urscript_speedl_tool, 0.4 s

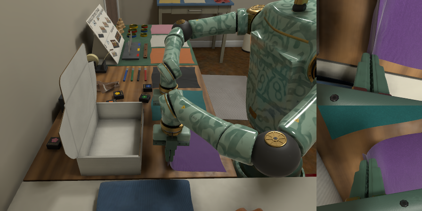R 30 598 778, -4 100 0, 100 4 0, 2. L 34 597 565, -3 100 0, 100 3 0, 2. Base. Camera 648, 0 57 82, 100 0 0

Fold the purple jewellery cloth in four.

speedl(in_tool([-0.001, 0.074, -0.050, 0.17, 0.01, 0.00]), a=5) # right
rq_move(255) # right
speedl(in_tool([0.000, 0.072, -0.050, 0.15, 0.00, 0.00]), a=5) # left
rq_move(255) # left
set_base([0.000, 0.000, 0.000])
